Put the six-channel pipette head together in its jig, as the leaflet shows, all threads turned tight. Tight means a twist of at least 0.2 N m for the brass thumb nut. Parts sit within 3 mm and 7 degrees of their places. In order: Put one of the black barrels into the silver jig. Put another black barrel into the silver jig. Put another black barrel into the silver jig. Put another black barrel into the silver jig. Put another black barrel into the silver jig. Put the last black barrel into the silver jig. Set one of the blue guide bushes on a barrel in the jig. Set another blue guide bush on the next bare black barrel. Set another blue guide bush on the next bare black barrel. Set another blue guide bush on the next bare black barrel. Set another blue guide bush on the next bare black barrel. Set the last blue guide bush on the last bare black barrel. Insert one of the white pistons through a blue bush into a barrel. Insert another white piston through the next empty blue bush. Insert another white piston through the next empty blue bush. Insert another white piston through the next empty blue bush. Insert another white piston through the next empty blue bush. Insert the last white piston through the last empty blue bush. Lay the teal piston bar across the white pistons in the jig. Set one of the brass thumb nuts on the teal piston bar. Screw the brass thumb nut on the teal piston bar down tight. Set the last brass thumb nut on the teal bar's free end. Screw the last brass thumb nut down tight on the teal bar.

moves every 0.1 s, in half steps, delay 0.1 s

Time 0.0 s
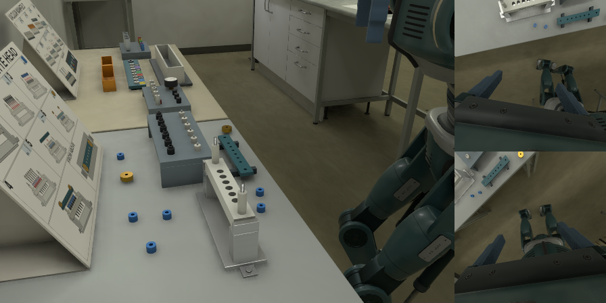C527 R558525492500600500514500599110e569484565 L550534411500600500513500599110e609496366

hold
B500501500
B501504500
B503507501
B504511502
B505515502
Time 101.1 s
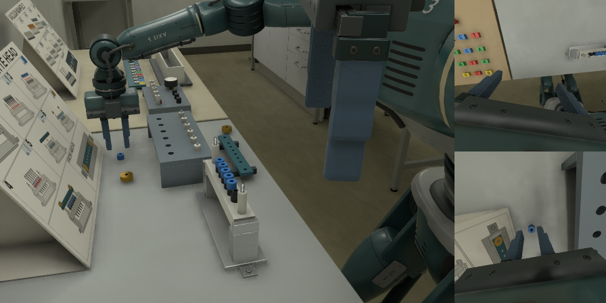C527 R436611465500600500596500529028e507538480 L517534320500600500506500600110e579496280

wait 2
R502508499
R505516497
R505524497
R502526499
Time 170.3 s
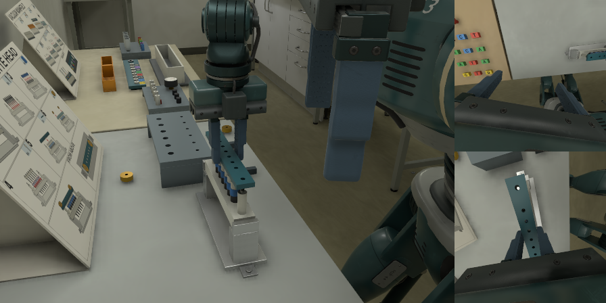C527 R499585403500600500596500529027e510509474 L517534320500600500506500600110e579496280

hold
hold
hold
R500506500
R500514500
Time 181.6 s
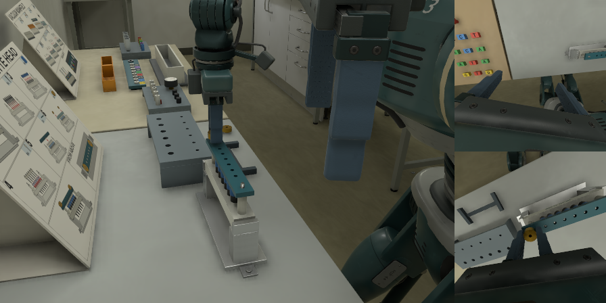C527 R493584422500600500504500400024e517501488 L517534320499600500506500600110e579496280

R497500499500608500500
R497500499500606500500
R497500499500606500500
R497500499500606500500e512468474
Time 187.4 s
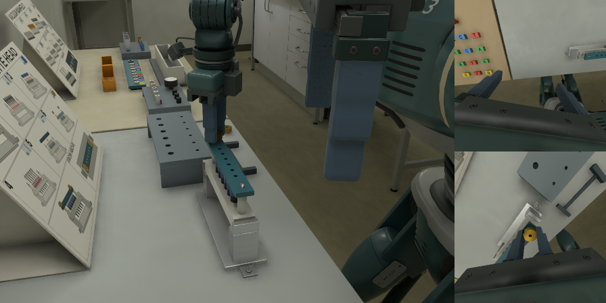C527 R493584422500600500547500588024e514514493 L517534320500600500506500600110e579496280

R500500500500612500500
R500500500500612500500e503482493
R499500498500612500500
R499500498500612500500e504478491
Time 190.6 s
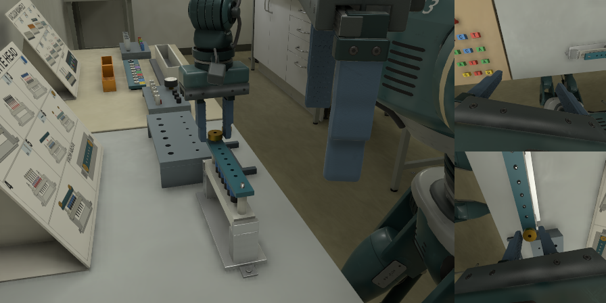C527 R493584422500600500409500458034e520493482 L517534320500600500506500600110e579496280

R500500500500388500500
R500500500500388500500e493522514
R500500500500388500500
R500502500500386500500
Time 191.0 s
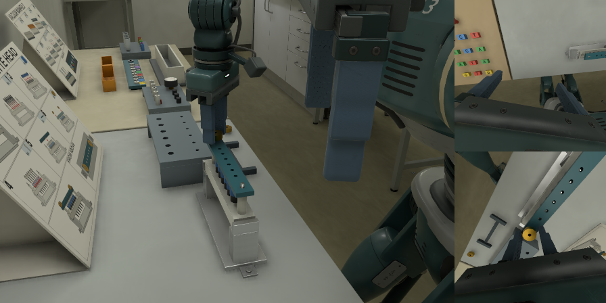C527 R493584422500600500470500405034e517499486 L517534320500600500506500600110e579496280

R500502500500388500500
R500500500500388500500
R500500500500386500500e495518510
R500500500500388500500
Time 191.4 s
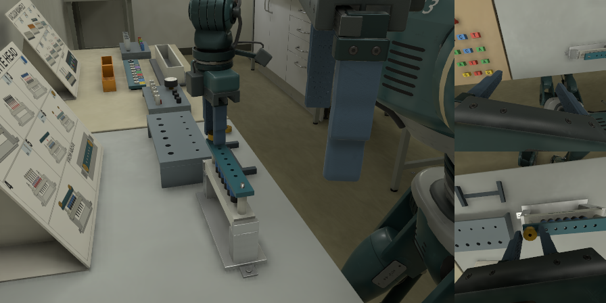C527 R493584422500600500550500414034e516504489 L517534320500600500506500600110e579496280

R500500500500390500500
R501500502499388498500
R501500502500386500500e498516508
R500500500500386500500
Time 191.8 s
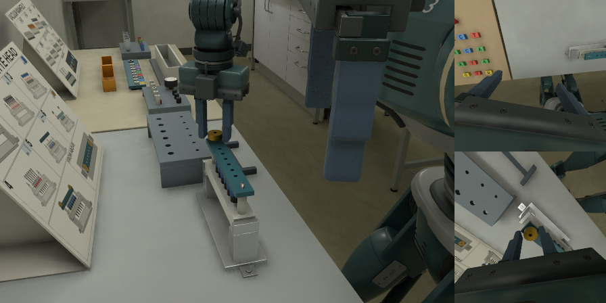C527 R493584422500600500598500479034e515509491 L517534320500600500506500600110e579496280

R499500498500388500500
R500500500500390500500e497514502
R500502500500388500500
R500500500499388498500
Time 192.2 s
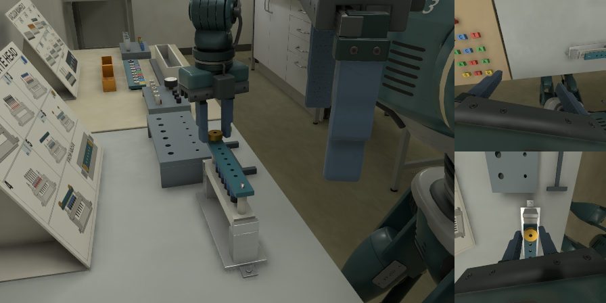C527 R493584422500600500581500558034e514512492 L517534320500600500506500600110e579496280

R500500500499386498500e498514504
R500500500500388500500
R502502499500388500500
R500500500500388500500
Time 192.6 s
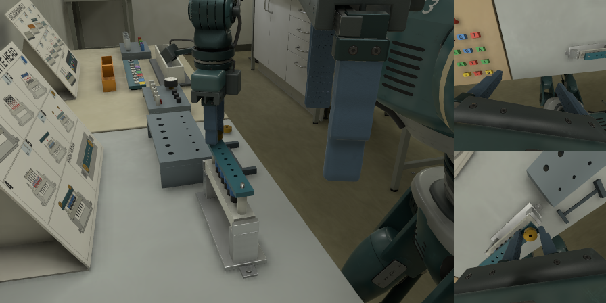C527 R493584422500600500511500599034e513515493 L517534320500600500506500600110e579496280

R498500501500396500500e499506503
R500500500500434500500
R500500500500476500500
hold
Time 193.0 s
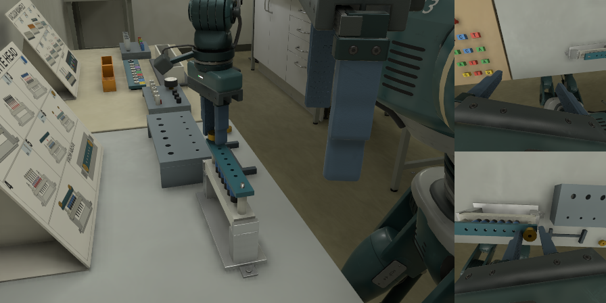C527 R493584422500600500445500583034e513517494 L517534320500600500506500600110e579496280

R500500500
R500500500500500500466
hold
hold
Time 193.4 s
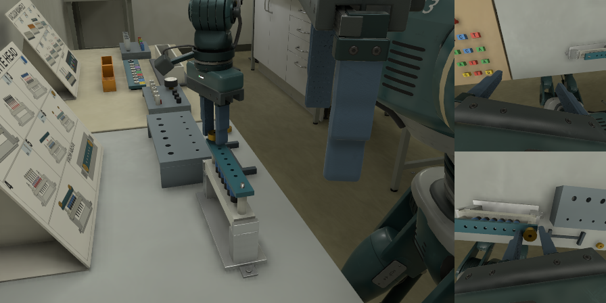C527 R493584422500600500443500582030e513518494 L517534320500600500506500600110e579496280

hold
R500500500500508500500
R500500500500548500500
R500500500500588500500
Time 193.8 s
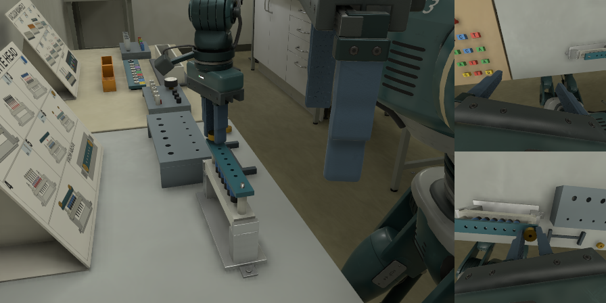C527 R493584422500600500445500583024e513518493 L517534320500600500506500600110e579496280

R500500500500608500500
R500500500500612500500e502484496
R500500500500612500500
R500500500500612500500
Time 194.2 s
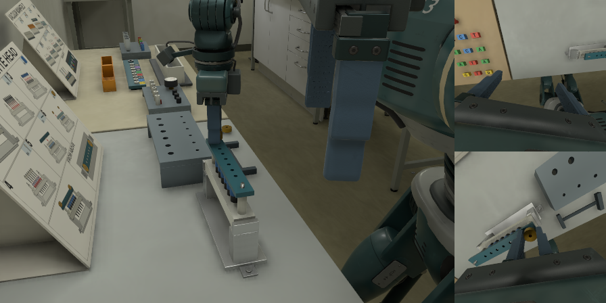C527 R493584422500600500514500599024e513516493 L517534320500600500506500600110e579496280

R500500500500612500500
R500500500500612500500e504480495
R500500500502614499500
R499500498502614499500
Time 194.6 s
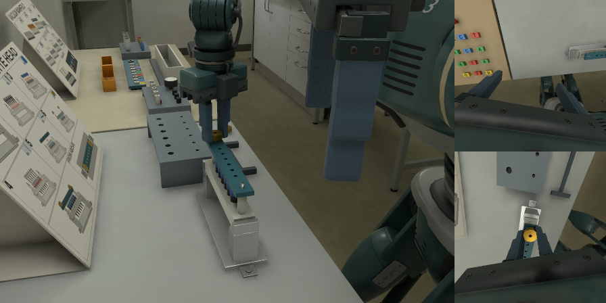C527 R493585422500600500583500556024e514512493 L517534320500600500506500600110e579496280

R499498498500612500500
R499498498500612500500e505478492
R499498498500612500500
R499498498500612500500
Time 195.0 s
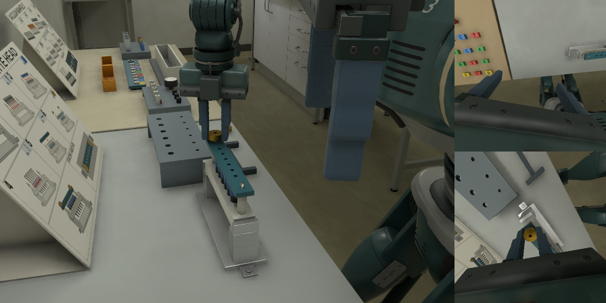C527 R493585422500600500597500476024e515509491 L517534320500600500506500600110e579496280

R499498498500612500500
R499498498500614500500e506474487
R497498499500614500500
R497498499500612500500
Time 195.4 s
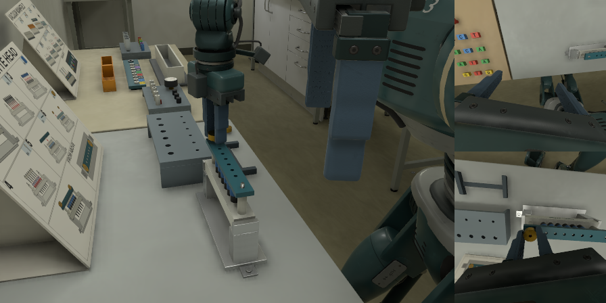C527 R493585422500600500547500412024e516504489 L517534320500600500506500600110e579496280

R497498499500612500500
R497498499500612500500e508472483
R497498499500612500500
R497498499500612500500
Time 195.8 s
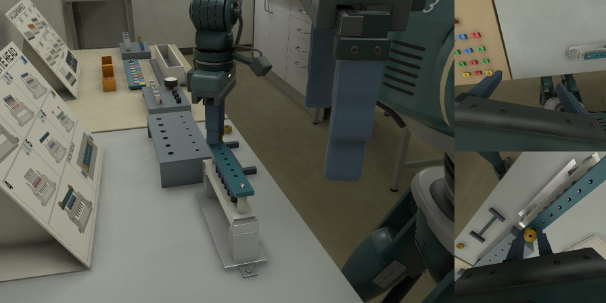C527 R493585422500600500466500406024e517499486 L517534320500600500506500600110e579496280

R497498499500612500500
R497498499500612500500e513468475
R497498499500614500500
R497498499500606500500
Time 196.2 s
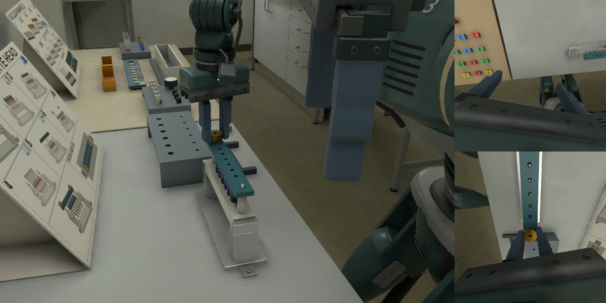C527 R493585422500600500408500461024e519493482 L517534320500600500506500600110e579496280

R497498499500566500500
hold
R497498499500504500500
hold
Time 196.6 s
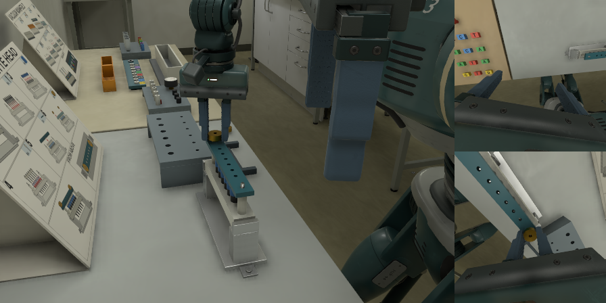C527 R493585422500600500401500511024e521489479 L517534320500600500506500600110e579496280

R497498499500500500510
hold
hold
hold
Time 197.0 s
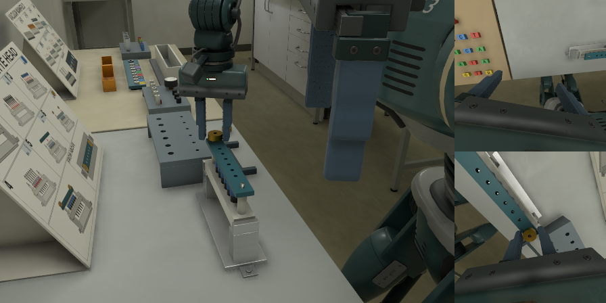C527 R493585422500600500401500512034e521489479 L517534320500600500506500600110e579496280

R503500501500490500500
R503500501500452500500
R500500500500412500500
R500502500500394500500
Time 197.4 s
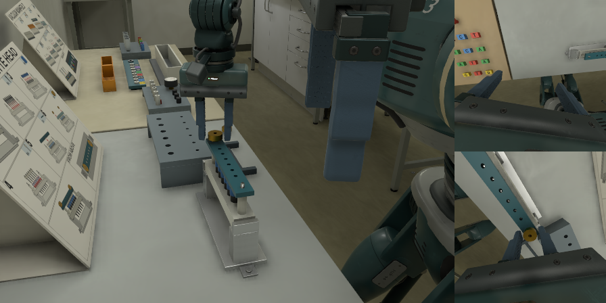C527 R493584422500600500400500496034e521490480 L517534320500600500506500600110e579496280

R500500500500388500500
R501500502500386500500
R498500501500388500500
R500502500500388500500e492522510
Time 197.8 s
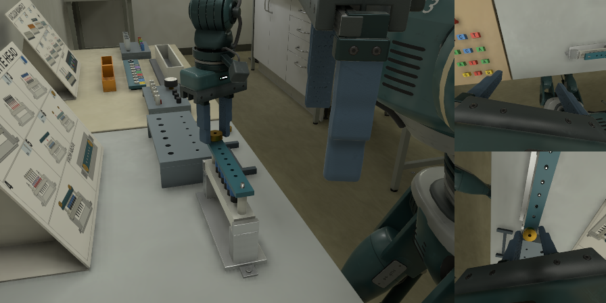C527 R493584422500600500434500425034e518497485 L517534320500600500506500600110e579496280

R500502500500388500500
R500500500500386500500
R500500500500386500500
R500500500500388500500
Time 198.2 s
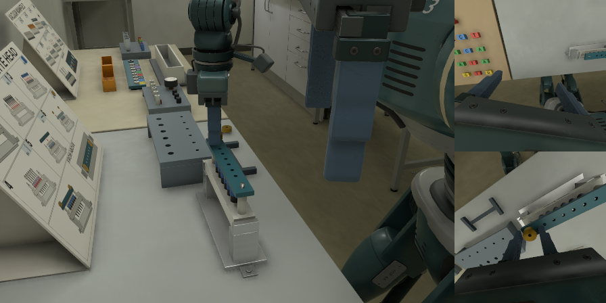C527 R493585422500600500511500401034e516502488 L517534320499600500506500600110e579496280

R500500500500388500500e496516509
R500500500498388501500
R500500500498388501500
R501500502500388500500
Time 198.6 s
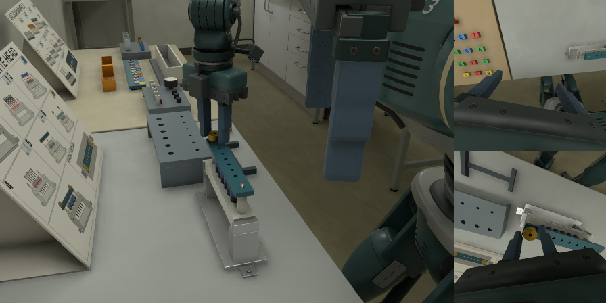C527 R493584422500600500581500441034e515507490 L517534320500600500506500600110e579496280

R500500500500388500500
R500500500500388500500e497512502
R500500500500388500500
R500500500500386500500
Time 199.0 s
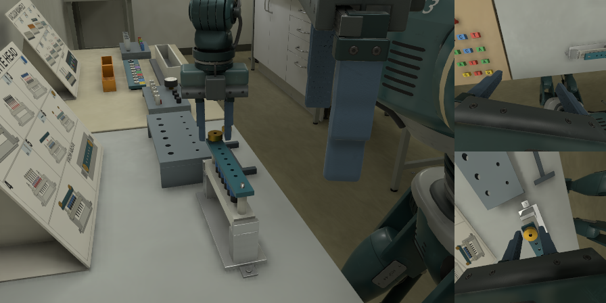C527 R493584422500600500598500520034e514511492 L517534320500600500506500600110e579496280

R500502500500386500500
R500502500500388500500e498512504
R500500500500388500500
R500500500500388500500
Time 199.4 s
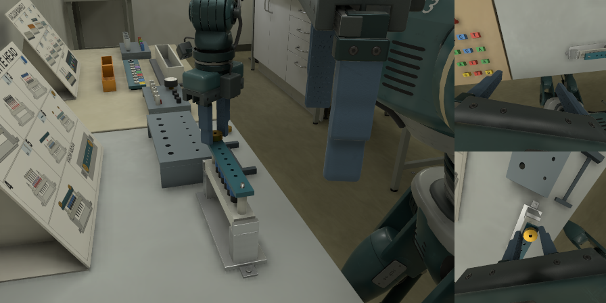C527 R493585422500600500550500587034e514514493 L517534320500600500506500600110e579496280

R500500500500388500500
R500500500500388500500e498510501
R500500500500394500500
R500500500500432500500
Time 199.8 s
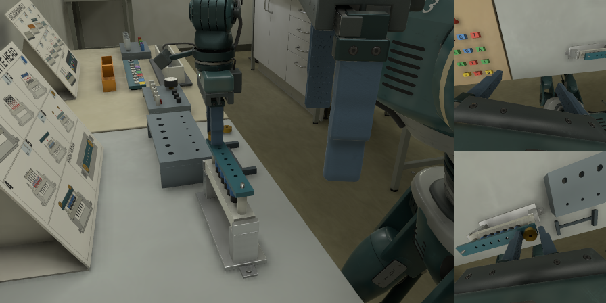C527 R493585422500600500470500595034e513517494 L517534320500600500506500600110e579496280

hold
hold
R500500500500500500500
hold
R500500500500500500466
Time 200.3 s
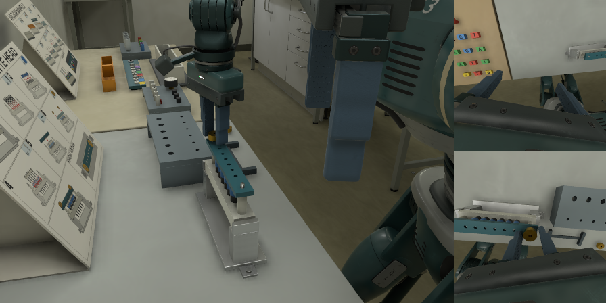C527 R493585422500600500443500582034e513518494 L517534320500600500506500600110e579496280

hold
hold
hold
R500500500500508500500
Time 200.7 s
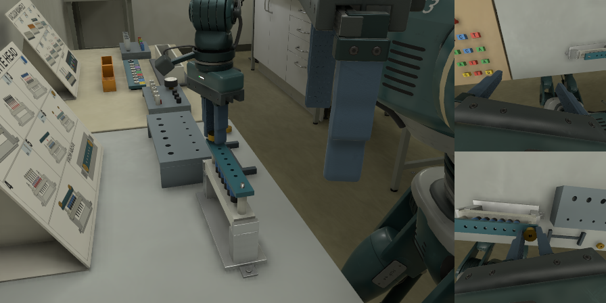C527 R493585422500600500443500582024e513518494 L517534320500600500506500600110e579496280

R500500500500546500500
R500500500500588500500e502486496
R500500500500608500500
R500500500500614500500
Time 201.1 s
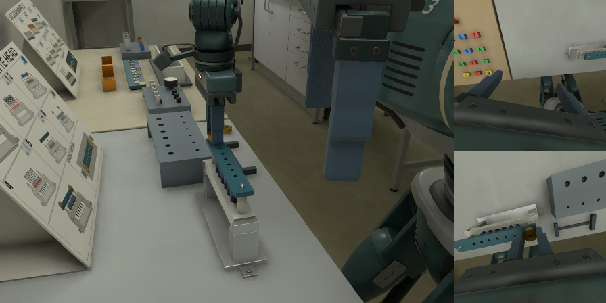C527 R493585422500600500483500599024e513517494 L517534320499600500506500600110e579496280

R500500500500612500500
R500500500500612500500e502484496
R500500500500612500500
R500500500500612500500
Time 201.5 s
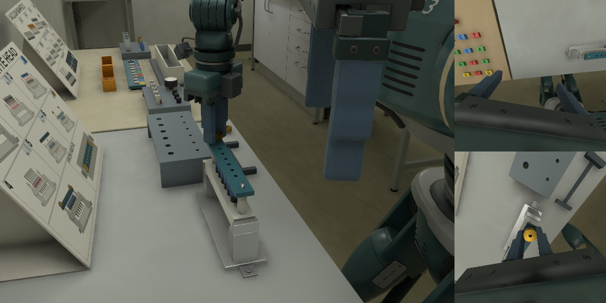C527 R493585422500600500562500579024e514514493 L517534320500600500506500600110e579496280

R500500500500614500500e503482493
R500500500500614500500
R499500498500612500500
R499500498500612500500e504480491
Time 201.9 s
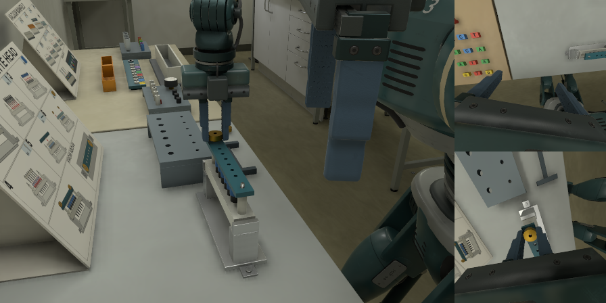C527 R493585422500600500600500507024e514511492 L517534320500600500506500600110e579496280

R499500498500612500500
R499500498500612500500
R499500498500612500500
R499498498500612500500e505476490
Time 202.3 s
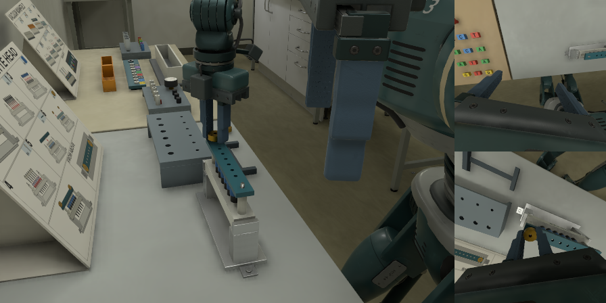C527 R493585422500600500572500431024e515507490 L517534320499600500506500600110e579496280

R499498498500612500500
R497498499500614500500
R497498499500614500500e507474486
R497498499500612500500
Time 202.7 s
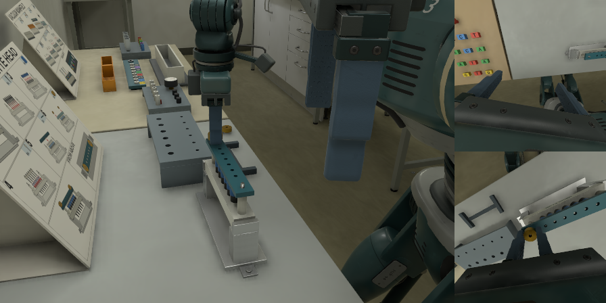C527 R493585422500600500497500400024e516502488 L517534320500600500506500600110e579496280

R497498499500612500500
R497498499500612500500
R497498499500614500500e511470481
R497498499500612500500
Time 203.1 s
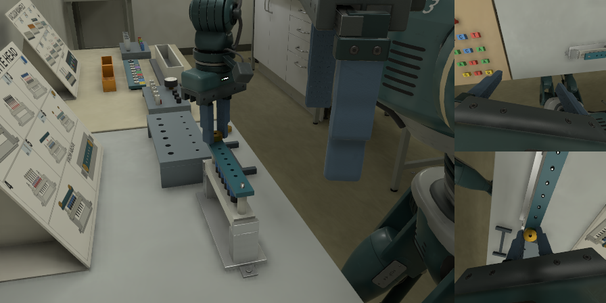C527 R493585422500600500424500435024e518497485 L517534320499600500506500600110e579496280

R497498499500612500500
R497498499500606500500
R497498499500568500500
hold
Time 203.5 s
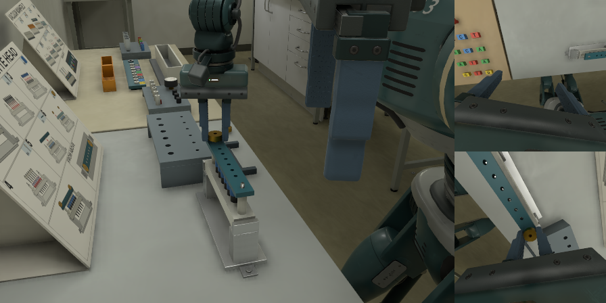C527 R493585422500600500400500507024e520491480 L517534320499600500506500600110e579496280

hold
hold
R497498499500500500510
hold
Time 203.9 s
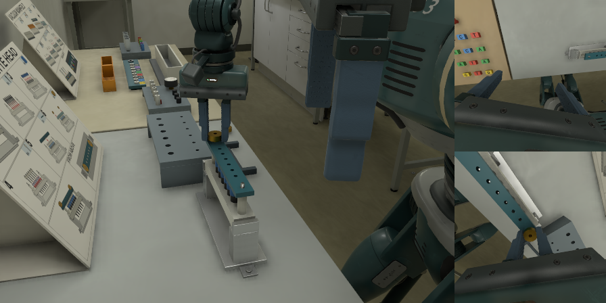C527 R493585422500600500401500511024e521490480 L517534320500600500506500600110e579496280

hold
hold
R502500499500476500500
R502500499500434500500
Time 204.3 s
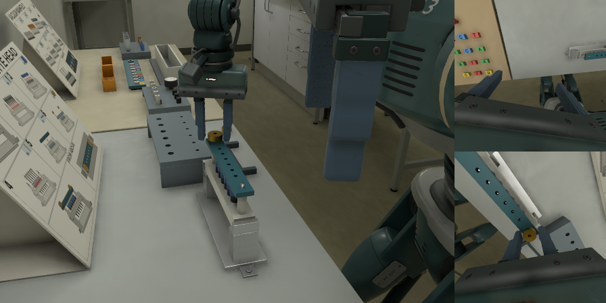C527 R493585422500600500400500510034e521490480 L517534320500600500506500600110e579496280

R501500502500404500500
R499502503500394500500
R500502500500396500500
R500500500500394500500e493520514
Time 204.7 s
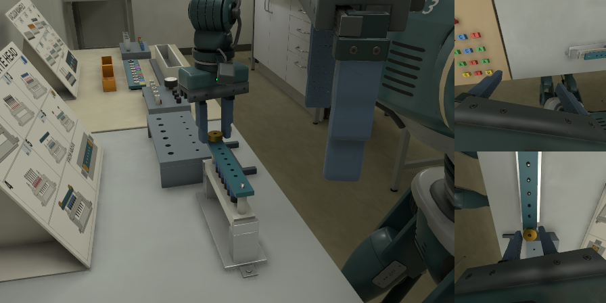C527 R493585422500600500417500444034e519495484 L517534320500600500506500600110e579496280

R500500500500396500500
R500500500500394500500
R500502500500394500500
R500500500498394501500
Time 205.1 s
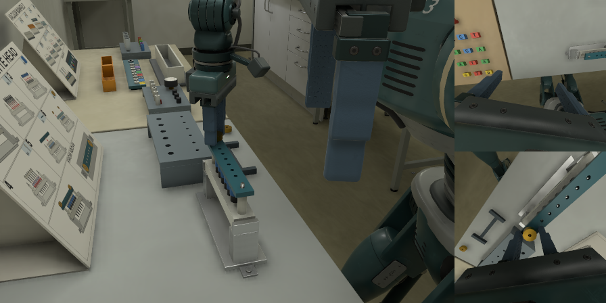C527 R493585422500600500481500402034e517500487 L517534320500600500506500600110e579496280

R500500500500396500500
R501500502500394500500e495516508
R500500500500394500500
R500500500500394500500
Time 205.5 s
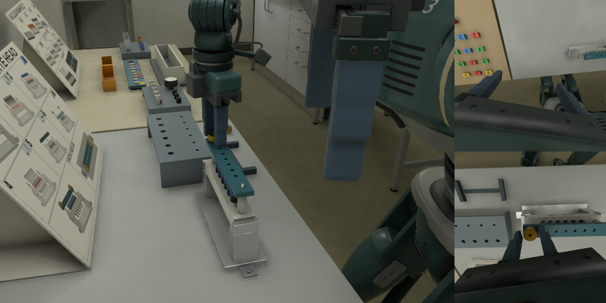C527 R493585422500600500556500417034e515505489 L517534320500600500506500600110e579496280

R500500500500394500500
R500500500500394500500
R500500500500394500500e498512504
R500500500500394500500
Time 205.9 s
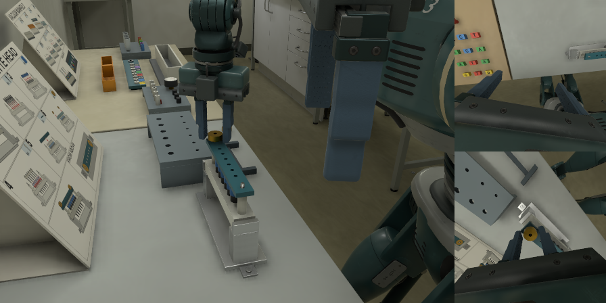C527 R493585422500600500598500481034e514510491 L517534320500600500506500600110e579496280

R500500500500396500500
R500502500499396498500
R500500500499394498500e499512506
R500500500500394500500
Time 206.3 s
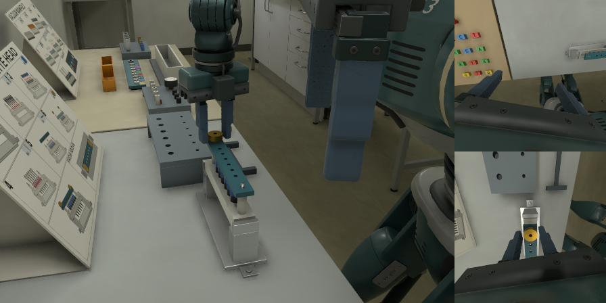C527 R493585422500600500583500556034e514513492 L517534320500600500506500600110e579496280

R500500500500394500500
R500500500500394500500
R500500500500418500500
R500500500500458500500
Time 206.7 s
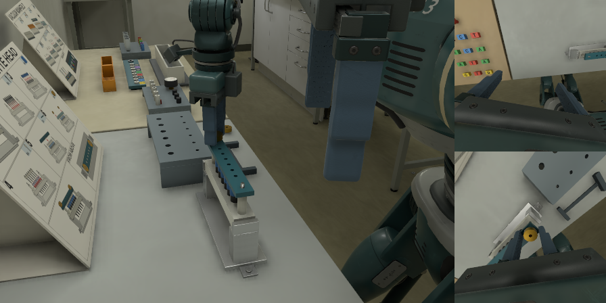C527 R493585422500600500521500598034e513516493 L517534320500600500506500600110e579496280

hold
hold
R500500500500502500466
hold
